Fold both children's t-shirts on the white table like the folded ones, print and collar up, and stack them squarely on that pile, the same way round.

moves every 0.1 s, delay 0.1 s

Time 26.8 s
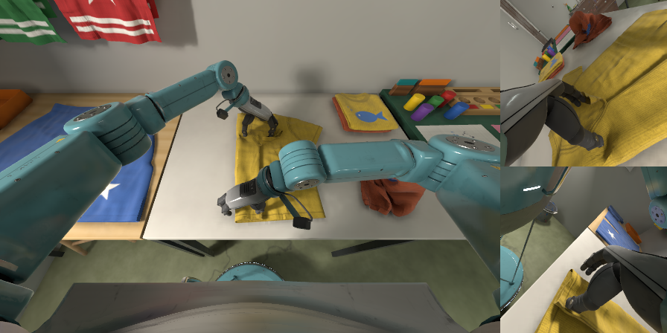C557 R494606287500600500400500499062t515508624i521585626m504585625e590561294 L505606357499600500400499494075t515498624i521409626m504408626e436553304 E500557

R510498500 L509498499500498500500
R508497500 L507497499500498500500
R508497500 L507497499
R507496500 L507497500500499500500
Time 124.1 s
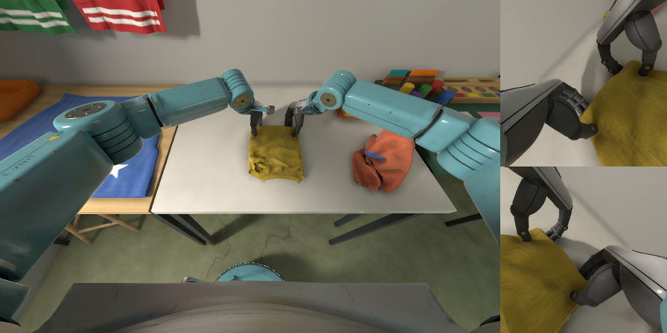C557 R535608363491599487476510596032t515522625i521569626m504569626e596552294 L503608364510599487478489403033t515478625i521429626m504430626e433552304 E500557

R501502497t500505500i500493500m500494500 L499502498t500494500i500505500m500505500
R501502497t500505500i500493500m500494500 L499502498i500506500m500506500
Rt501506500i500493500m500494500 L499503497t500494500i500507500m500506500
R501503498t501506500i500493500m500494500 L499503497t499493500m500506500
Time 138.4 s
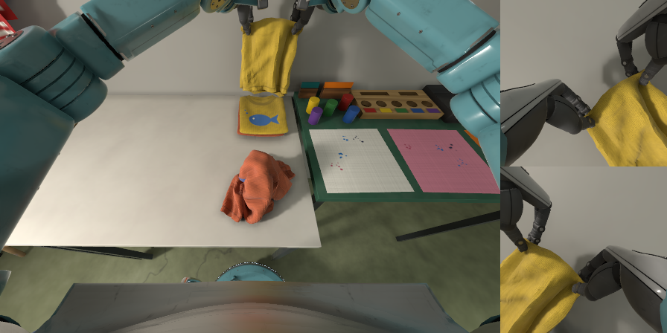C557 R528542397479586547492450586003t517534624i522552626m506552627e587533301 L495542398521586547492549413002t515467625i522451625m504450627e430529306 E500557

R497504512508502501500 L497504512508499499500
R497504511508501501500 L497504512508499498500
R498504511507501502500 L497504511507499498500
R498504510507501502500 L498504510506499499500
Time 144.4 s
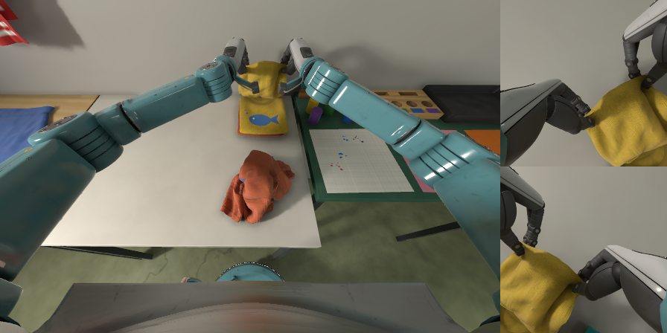C557 R525567393478570568498430571003t517534624i522552626m509552627e590561294 L493567393523570568497570428002t515467625i522451625m504449627e421556301 E500557

hold
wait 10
R500502496498500499500 L500502496499500500500
R500505492497500499500 L500505492497500501500e495497500
R500507490496499499500 L499507490496500501500
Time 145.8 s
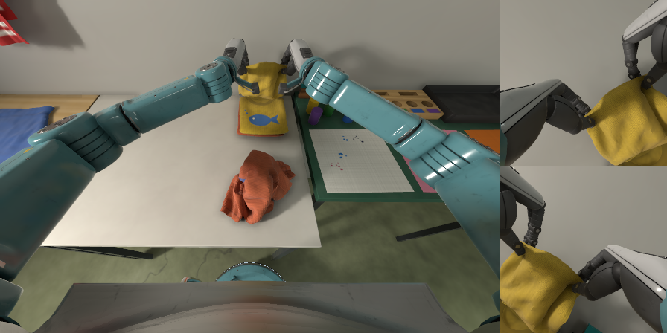C557 R525567392478571567497431572003t517534625i522552626m509552627e590561294 L493567392522571567497569428002t515467625i522451625m504449627e421556301 E500557

R500508490495499499500 L500507490496501501500
R500508489495500499500 L500509489495501501500
R500509488495500499500 L500510488495501501500
R500511487494499499500 L500511487494501501500
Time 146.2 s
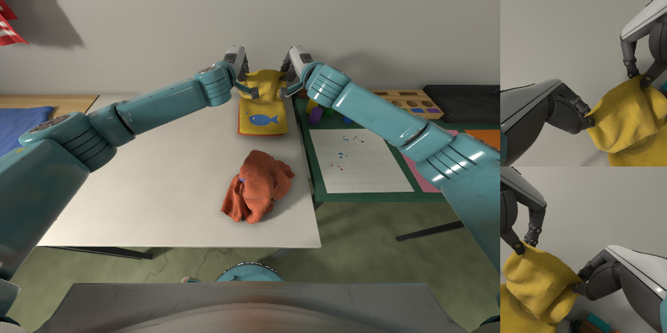C557 R525571387479576562496436577003t517534625i522551626m509552627e592560293 L493571387522576562495564423002t515467625i522451625m504449627e419555300 E500557

R500511487493499499500 L500511487494501501500
R500512486493499499500m496486492 L500512486494501501500
R500512486493499499500 L499513486493500501500
R500514486493499499500 L499513486493500501500
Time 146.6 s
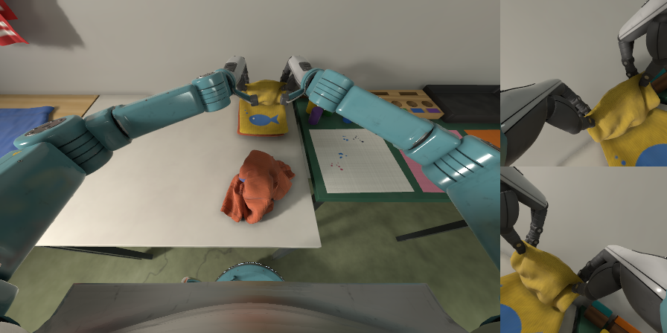C557 R525576381479582554494444583003t517534625i522551626m508552627e595560291 L492576381522581554493557418002t515467625i522451625m504449627e416556299 E500557

R500514486494499499500e506498497 L500513485494501501500e495499499
R500514485494499499500 L500514485494501501500
R500513486494499499500 L500514486494501501500
R500515486494499499500 L500515487494501501500
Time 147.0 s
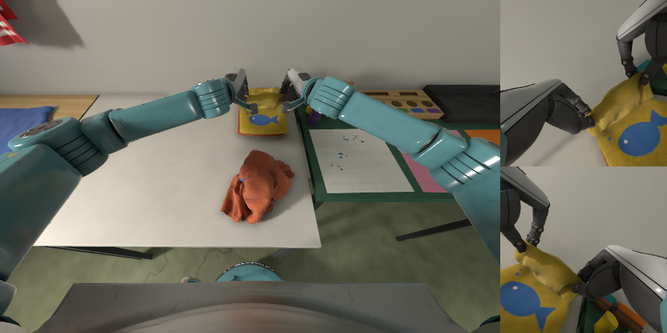C557 R525582375479586546492452587003t517534625i522551626m507552627e597560290 L492582375521586546492549413002t515467625i522451625m504450627e414557298 E500557

R500515487494499499500 L500514487494501502500
R500513487494499499500 L500514487494501501500
R500512487494500499500 L500513487494501501500
R499513488495500499500 L500513488495501501500
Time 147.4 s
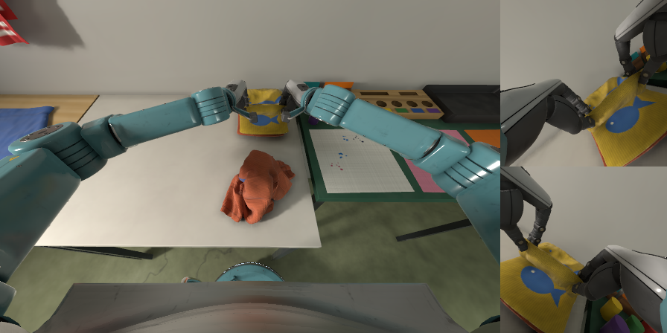C557 R525588369480590538490460591003t517534625i522551626m507552627e598561288 L492589369520590538490541409002t515467625i522451625m504450627e413558297 E500557

R500512489495499499500 L500512490495501501500
R500511490495499499500 L500511491495500501500
R500510491496499499500 L500510491496500501500
R500509492496499499500 L500510491496501501500
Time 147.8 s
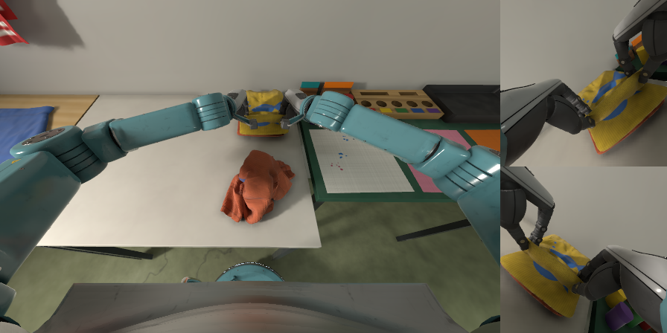C557 R525593364481593531489466593003t517534625i522551626m507551627e599562287 L492593364519593532488534407002t515467625i522451625m504450627e413560297 E500557

R500508493497500500500 L499509493e498499499
R500505496498500500500 L500505496498500500500
hold
L500500500
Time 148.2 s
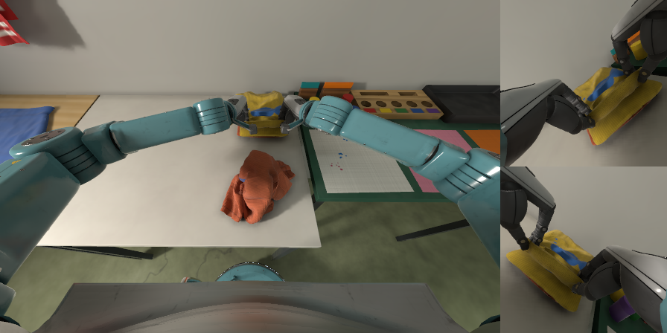C557 R525596361482594528488470595003t517534625i522551626m507551627e600563287 L492597362519594528488531406002t515467625i522451625m504450627e412560296 E500557

hold
hold
hold
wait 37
R500497501 L500497500
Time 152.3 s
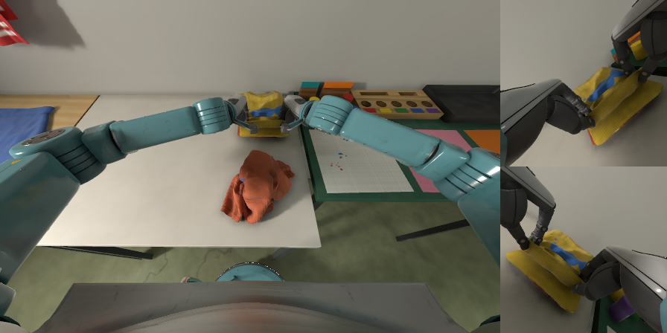C557 R525596361482594528488470595003t517534625i522551626m507551627e600563287 L492597362519594528488531406002t515467625i522451625m504450627e412560296 E500557

R500494501501500500500 L500494501501500500500
R500493501 L500492501
R501492501501500500500 L499492500501500500500
R501492501502500500500 L499491500501500500500
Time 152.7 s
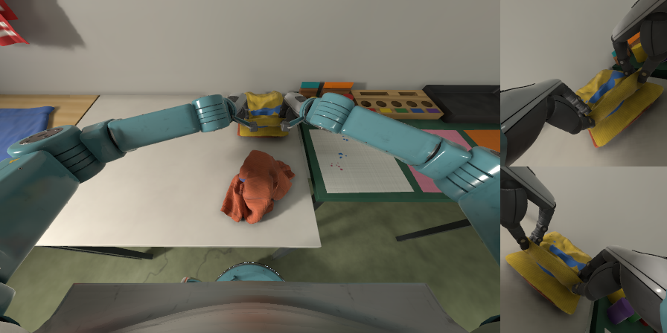C557 R525594362482594529488469594003t517534625i522551626m507551627e600562287 L492594362519594529488532406002t515467625i522451625m504450627e412559297 E500557

R500492500 L500491500501500500500
R500492499501501501500e502495501 L500492499501500499500
R500492497501501501500 L500493497501500499500
R500494493501500500500 L500494493
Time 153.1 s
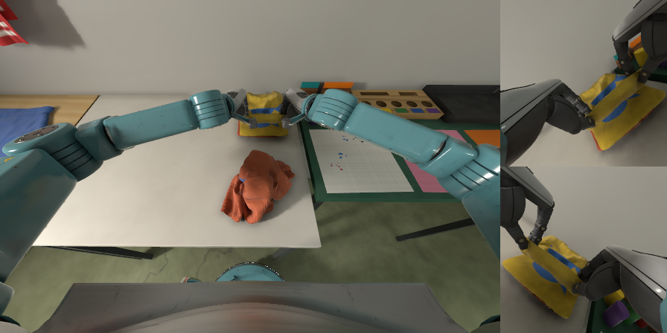C557 R525590362481593531489466594003t517534625i522551626m507551627e600561287 L492591362519593531488533407002t515467625i522451625m504450627e411558297 E500557

R500497490 L500496491
R500501490499500500500 L500501490
R500505491498500500500 L500506491499500501500
R500508494 L499508494498500501500
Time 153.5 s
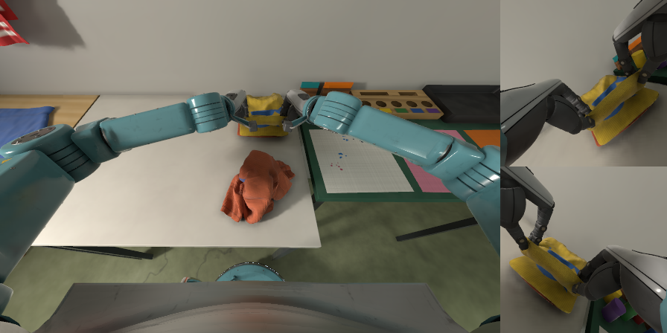C557 R525590358481593531489467594003t517534625i522551626m507551627e602561286 L492590358519593531488534407002t515467625i522451625m504450627e410559296 E500557

R500509496 L500508496
R500508498499499500500 L500508498499500500500
R500508499498499499500 L500508499499500500500
R500507499 L500507499
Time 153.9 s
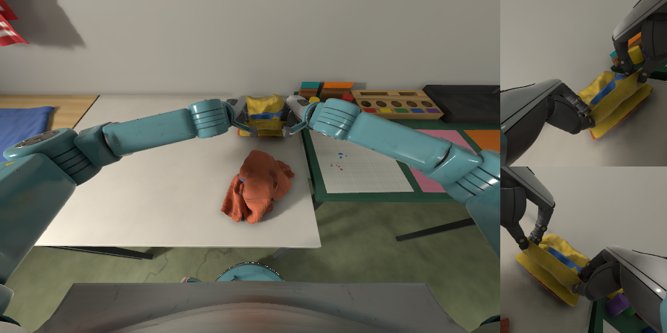C557 R525593356481594529488468594003t517534625i522551626m507551627e602562285 L492593356519594529488532406002t515467625i522451625m504450627e410560296 E500557

R500506499499500500500 L500507499499500500500
R500504500
hold
hold
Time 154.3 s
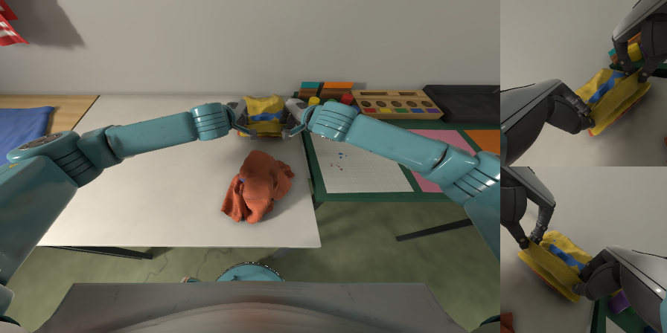C557 R525596356482594528488469594003t517534625i522551626m507551627e602563285 L492595356519594528488531406002t515467625i522451625m504450627e410561295 E500557

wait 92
L499501500500501500500
R500500499t502528488i497482492m498491494 L499501500500501501500t503469487i497516492m501509494e499496502
R500500498t500507496i499505500m498508499 L500500499t501492497i499496500m500490500
R501499498t498486500i499521501m498526501 L500499498t500514500i500475501m500480499
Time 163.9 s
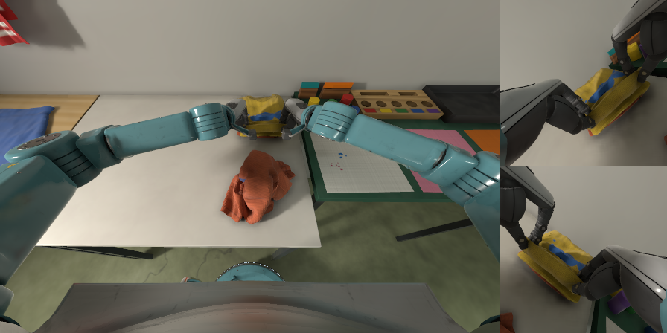C557 R525595356482594528488469594003t517533625i522551626m506551626e602563285 L492596356518594528487531406002t515467625i522451625m504450627e410561295 E500557

R500498497t498480500i499525500m499522500 L500499497t500519499i500472500m500477499
R500498496t499476500i499523498m499516498 L500498497t500523499i499474498m500481498
R500498496t500488500m499509498 L500497496t500512499i499487498m500487499
R500497496t500497500i500505499 L500497495t500504500i499496500
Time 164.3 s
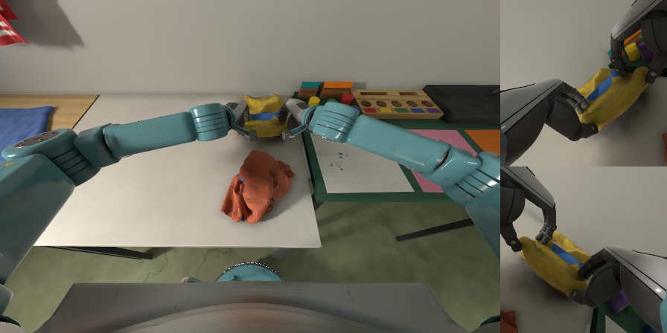C557 R525595355482594528488469594042t515517624i521574626m504574626e602563284 L492595355518594528487531406042t515483624i522424626m504427625e410560295 E500557

R500496495 L500496495t500499501m500497501
R500494494 L500494495
R500493494 L500492495t500499500
R500491495 L500491495
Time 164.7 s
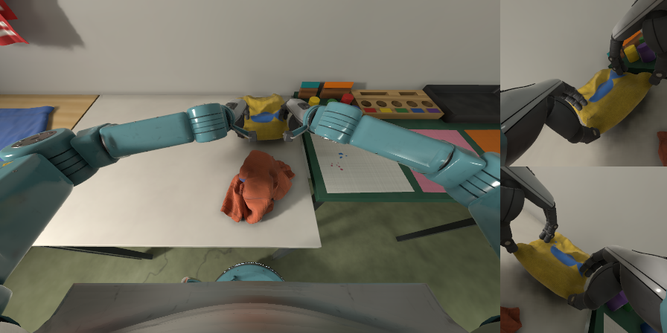C557 R525593352482594528488469594051t515514624i521579625m504580625e603562284 L492593353518594528487531406051t515486625i521420626m504420626e409560295 E500557

R499488497e502492503 L500488497
R500486499e501491503 L500486498
R500491499e500495502 L500491499
Re500498501
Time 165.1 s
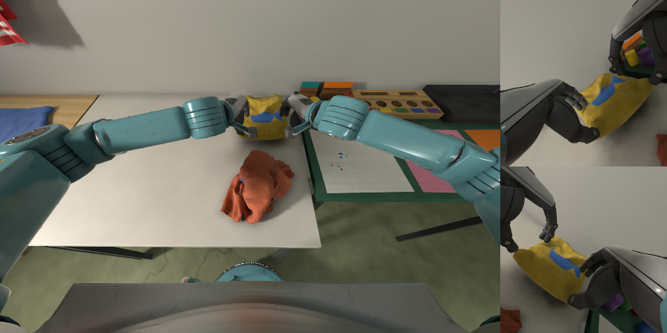C557 R525588351482594528488469594050t515514624i521579625m504580625e604560285 L492588351518594528487531406051t515486624i521420626m504420626e409558296 E500557

hold
R500500501
R500498501 L500498501
R501488504498500500500 L500488504498500501500
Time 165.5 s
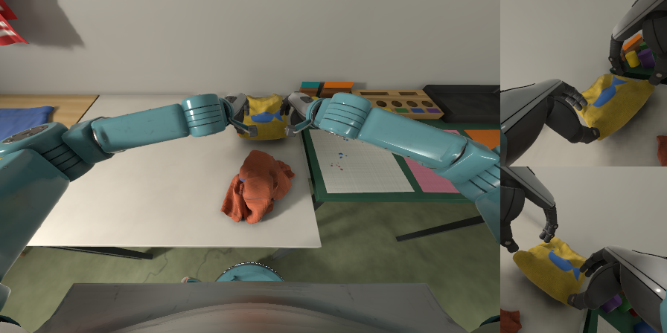C557 R525587351482594528488469594050t515514624i521579625m504580625e604559285 L492587351518594528487531406051t515486624i521420626m504420626e409557296 E500557

R502478508496500499500 L499477508496500501500
R504470513495500497500 L497469512494500502500e504475509
R506466517494499496500 L496466516494500503500e506471510
R507464521494499496500 L494464521494501504500
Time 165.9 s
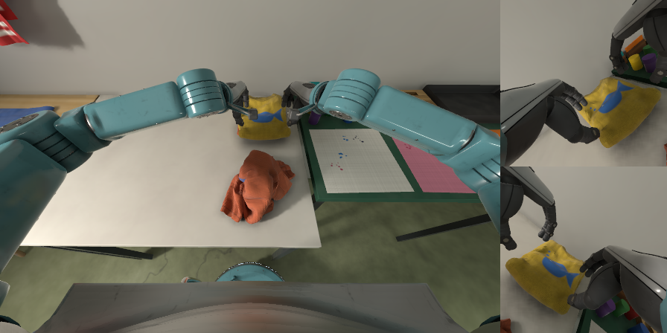C557 R526579354484596524487474596050t515514624i521579625m504580625e603554288 L491579354517596523486525404051t515486624i521420626m504420626e410551299 E500557

R508465525493500496500 L493465525493501504500
R509468528493500496500 L492468529493501504500
R509471529494499496500 L491471530494500504500
R509476528496499497500 L491476528496500504500
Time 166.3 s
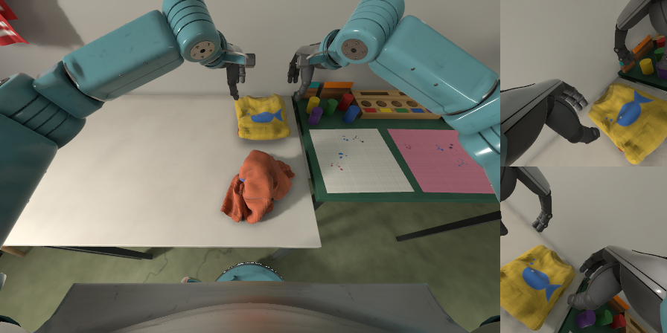C557 R529565364489598514485485598050t515514624i521579625m504580625e597543295 L488565364511599513484515402051t515486624i521420626m504420626e415539302 E500557

R508481524497500498500 L492482524497500503500
R505490514498500498500 L496491514
L499497505
R500500500 L500500501500500500500
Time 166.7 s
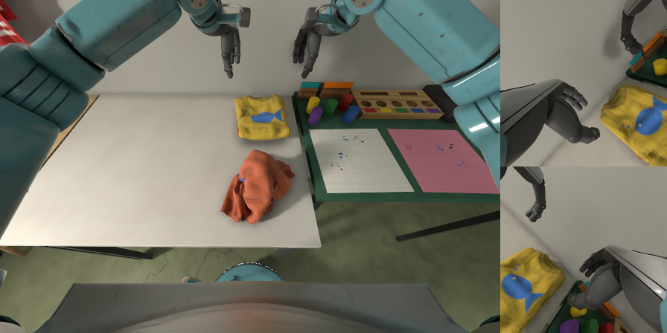C557 R533557373493599508484491598050t515514624i521579625m504580625e591536299 L485557373507599507483508402051t515486624i521420626m504420626e421533304 E500557

L499500500
hold
Rt500498500i500502500m500502500
R499502497500497500500t500492500i500508500m500508500 L497500498
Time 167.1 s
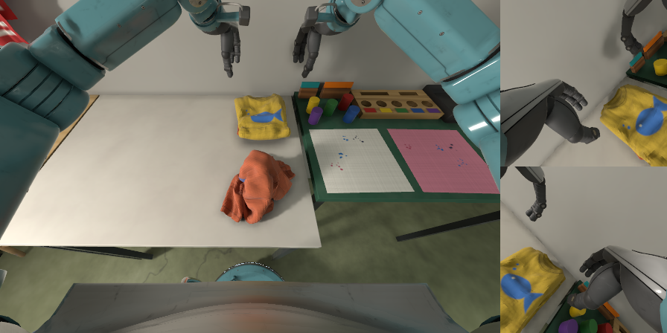C557 R533557373493599508484491598050t515514624i521579625m504580625e590536299 L485557374507599507483508402051t515486624i521420626m504420626e421533304 E500557

R498504493500493499500t500487500i500513500m500513500 L494500496500501501500
R498505490500490499500t500483500i500517500m500516500 L493500495
R497505489499488499500t500484500i500513501m500517501e508501495 L492500495500501501500
R496506489499488499500t500488499m500512500e507501496 L491500494500502501500
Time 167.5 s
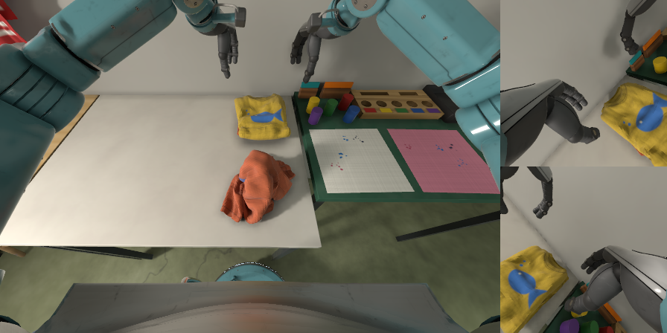C557 R532558371494600507475491596075t515502625i521592625m504592625e592538298 L483557372506600507482508402051t515486624i521420626m504420626e419533304 E500557

R495507488499487499500i500505500 L490500494
R495510487499486498500i500503499 L489501493499501501500
R494510487499485498500 L489500493499502501500
R493510486499484498500 L488500492
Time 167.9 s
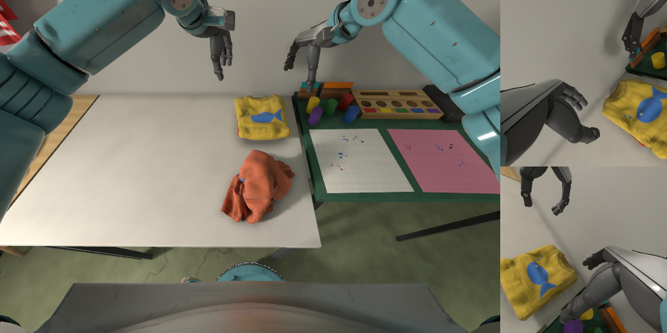C557 R530561365495600505456493590096t515490624i521602626m504604625e595539296 L479557370505600507480508402051t515486624i521420626m504420626e414534302 E500557

R492512486499484498500 L488500492500502501500
R492513486499483498500 L488500492499502502500e487497495
R491513485499482499500 L488500492
R490514485499482499500 L487500491499502501500
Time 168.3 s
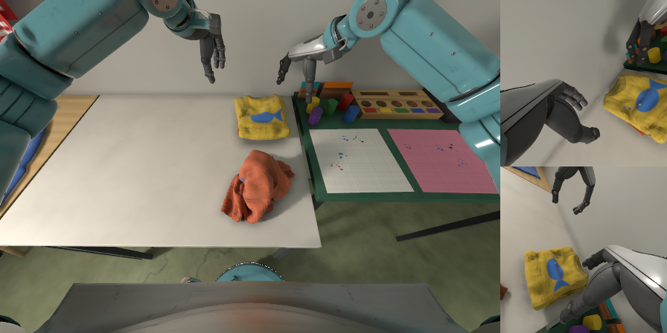C557 R527566359497600503436496577096t515490624i521599626m504604625e596542296 L473557366503600506477507403051t515486624i521420626m504420626e408534300 E500557

R490515486499482498500 L487500491500502501500
R489516486499482498500 L487500491500502501500
R489516486499482498500 L488500491499502501500
R488516485499482499500 L488500492498502501500
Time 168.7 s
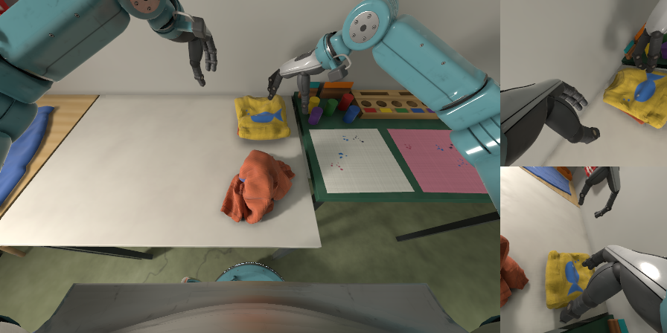C557 R523573353499600501417498556096t515490624i521599626m504604625e596546295 L468557362502600506474506404051t515486624i521420626m504420626e403534298 E500557

R486516484500482500500 L488500492498502501500
R484516484500483500500e494506501 L488500492
R484517485500484500500 L488500492498501501500
R485518487500484500500 L489500492498502501500
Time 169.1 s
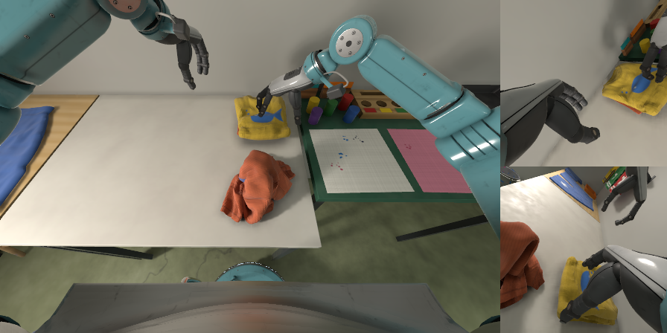C557 R517580346500600501405499533096t515490624i521599626m504604625e593549296 L463557359501600504472504404051t515486624i521420626m504420626e398534295 E500557

R486519489500484500500 L490501493498502500500
R489520492499486500500 L491500493
R491521495500487500500 L491500493499501500500
R494524497500490500500 L492500493499502501500
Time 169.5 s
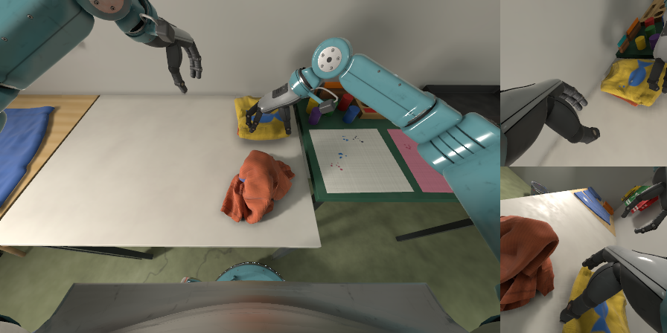C557 R511588342499600500401499510096t515490624i521599626m504604625e589554297 L458557355501600502470502405051t515486624i521420626m504420626e394535292 E500557

R495526499500493499500 L493500494499502501500
R497528500500496499500 L493500494499502500500
R498526501500498500500 L494500494500502500500
R499517500500499500500 L496500496500502500500
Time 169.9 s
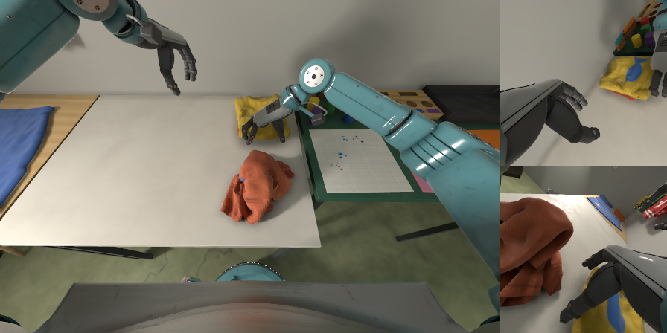C557 R509599341500600500400500498096t515490624i521599626m504604625e585559297 L455557352500600500467500406051t515486624i521420626m504420626e391535290 E500557

R500506500
hold
R500500500
hold
R500500502
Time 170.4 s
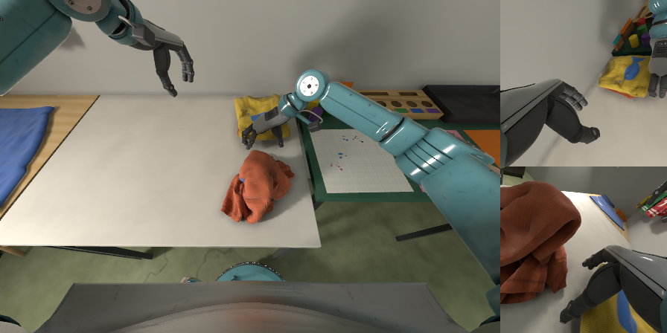C557 R508603341500600500400500497096t515490624i521599626m504604625e584561296 L454557351500600500465500406051t515486624i521420626m504420626e390535289 E500557

R500500504
R500499505
R500499505
R500500505
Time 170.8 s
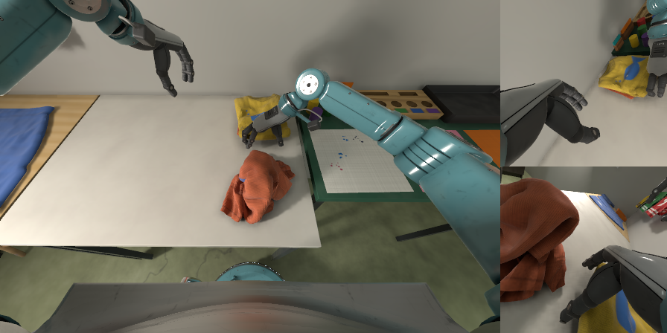C557 R508603342500600500400500497096t515490624i521599626m504604625e583560297 L454557351500600500465500406051t515486624i521420626m504420626e390535289 E500557

R500500505
R500500505
R500500505
R500500505
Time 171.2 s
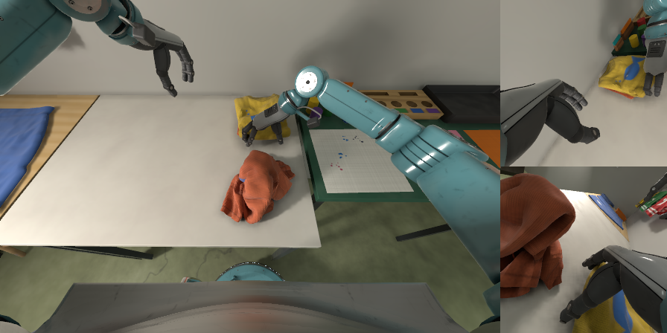C557 R508603344500600500400500497096t515490624i521599626m504604625e582560297 L454557352500600500465500406051t515486624i521420626m504420626e390535289 E500557

R500500505
R500500505
R500499505
R500500505
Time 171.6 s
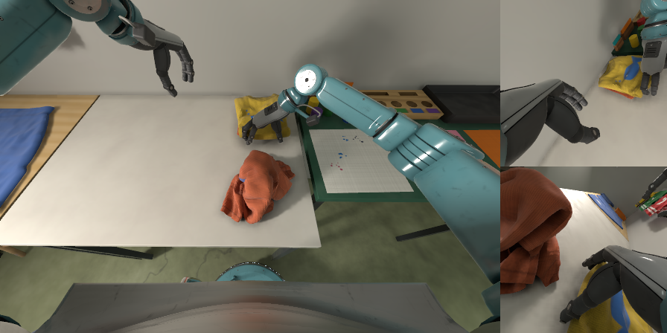C557 R508603346500600500400500497096t515490624i521599626m504604625e580560298 L454557352500600500465500406051t515486624i521420626m504420626e390535289 E500557

R500500504
R500500504
R500500505
hold
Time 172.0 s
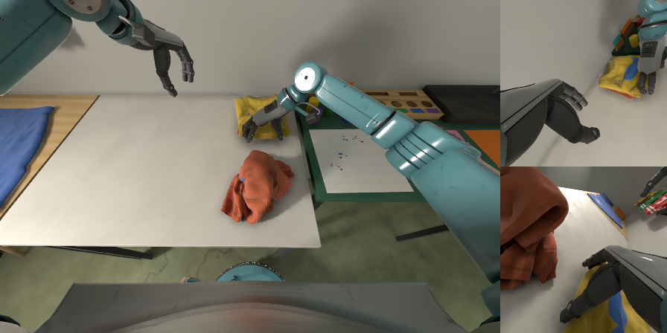C557 R508603348500600500400500497096t515490624i521599626m504604625e579559299 L454557352500600500465500406051t515486624i521420626m504420626e390535289 E500557

R500500501
hold
hold
R500494494t500507501i500500499m500494500 L503503494t500495500i500505500m500505500
R501487489500502500500t500513501i500494499m500488500 L507506488
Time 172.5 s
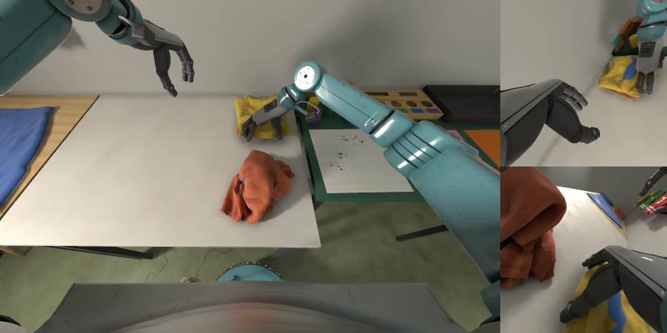C557 R508603349500600500400500497096t515490624i521599626m504604625e578559299 L454557352500600500465500406051t515486624i521420626m504420626e390535289 E500557

R503482489500505500500t500513500i500494499m500488500e517493497 L510509482t500499500i500501500m500501500
R505481493500509500500t500510499m500488500e517491497 L511512478t500492499i500505499m500503499
R508480496500511501500t500509499i500494499m500488500e518491496 L512516474t500499500i500501500m500501500
R511480497500513501500t500506500i500490500m500489500 L513518471t500495499i500505499m500503499
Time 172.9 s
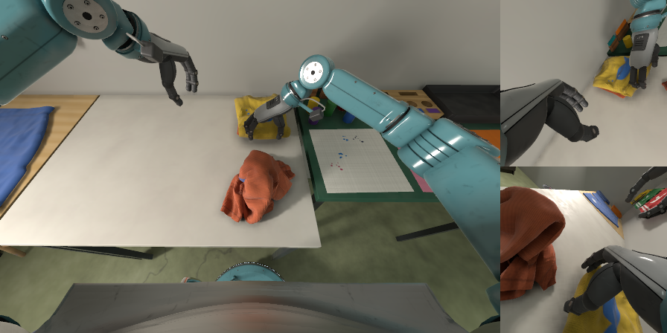C557 R510596345500600500400500505072t515504624i521592626m504591625e584556298 L458561344500600501465501406043t515482624i521424625m504424626e388537288 E500557

R513483498499514500500t500506500i500489500m500495500 L514519472t500502500i500499500m500501500
R514486499499514500500t500505500i500496500m500496500 L514518474e501506500
R513490500500514500500t500504500i500496500 L513517477499500499500e501505500
R513494500500515500500t501511499i500493499m500495499 L512515479499500498500m500499500
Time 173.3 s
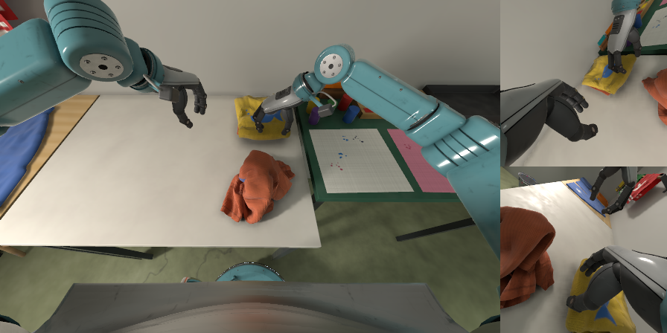C557 R515589344500600500403500525055t515512624i521582626m504581625e592553295 L464569333500600501465501406038t515480624i521426625m504426625e388540287 E500557

R512496500500515500500t500501500i500498500m500499500 L512515481499500498500
R511497500500515500500t500508500i500495500m500497500 L512514483499500498500
R511498501500515500500t499496500i500502500m500502500 L511513485499500498500
R511498502500514500500t500497500m500501500 L510512486
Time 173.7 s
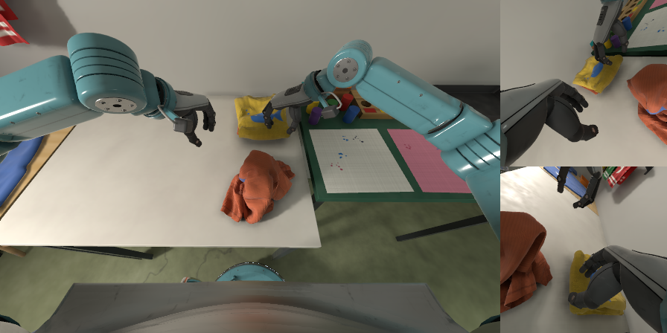C557 R520587344500600500411500546046t515517624i521578625m504578625e598552292 L469575324503600500466501406040t515481624i521426625m504425625e389544287 E500557

R511498502500513500500 L509510488499500499500
R510499502500513500500 L508509490499500498500
R509499502500512500500 L507507493
R508499502500511500500 L506506495499500499500
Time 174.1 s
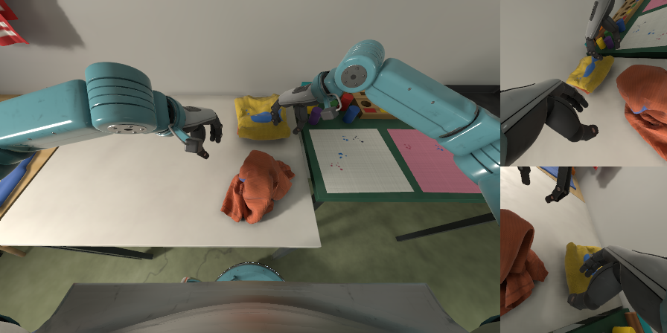C557 R525586345500600500422500563049t515515624i521579625m504579625e602552290 L473580319505600498466500406040t515481624i521426625m504425625e390547288 E500557

R507500502500510500500 L505505497499500499500
R505500502500508500500 L504504498
R503500502
hold
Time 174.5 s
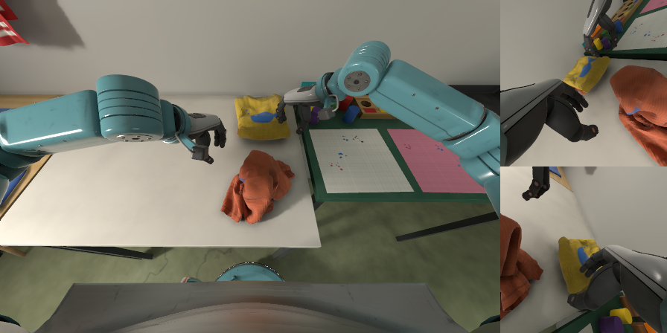C557 R528586346500600500432499574049t515515624i521579625m504579625e603552289 L475582317506600497466500406040t515481624i521426625m504425625e392549289 E500557

hold
hold
B496501500
B483501500
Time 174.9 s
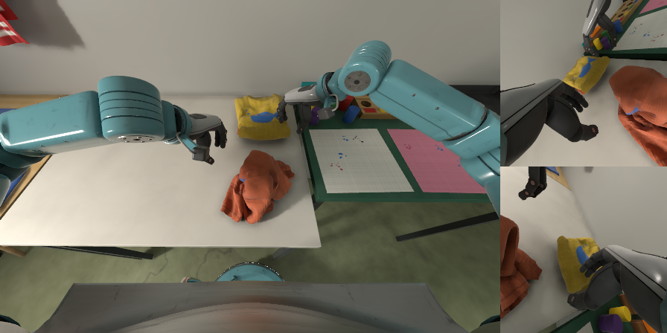C557 R528586346500600500433500574049t515515624i521579625m504579625e603552288 L475582317506600497466500406040t515481624i521426625m504425625e392549289 E500557

B467500500
B456499500
R501499498500501500500 B453500500
R500501500 B458500500
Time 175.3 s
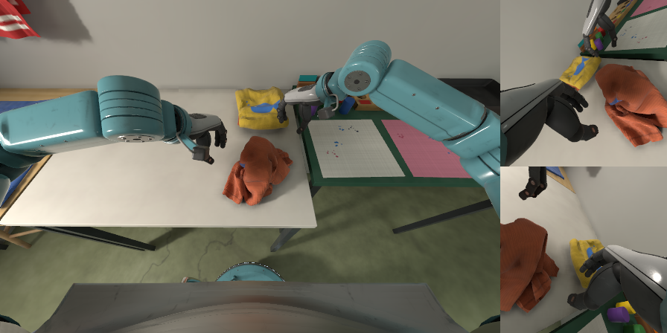C557 R528586346500600500433499574049t515515624i521579625m504579625e603552292 L475582317506600498466500406040t515481624i521426625m504425625e392549292 E500557

B471500500
B488500500
hold
hold
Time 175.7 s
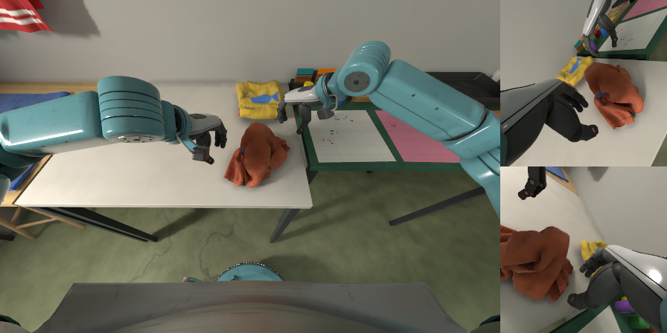C557 R528586346500600500434500575049t515515624i521579625m504579625e603552289 L475582317506600498466500406040t515481624i521426625m504425625e392549289 E500557

hold
hold
hold
hold
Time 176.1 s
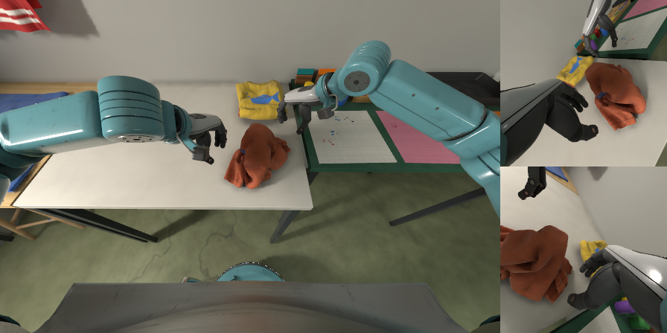C557 R528586346500600500434500575049t515515624i521579625m504579625e603552289 L475582317506600498466500406040t515481624i521426625m504425625e392549289 E500557

R499505500 L504508500
R498511500 L507517501
R497518500 L509525502500500501500
R496521500 L509529502501500501500
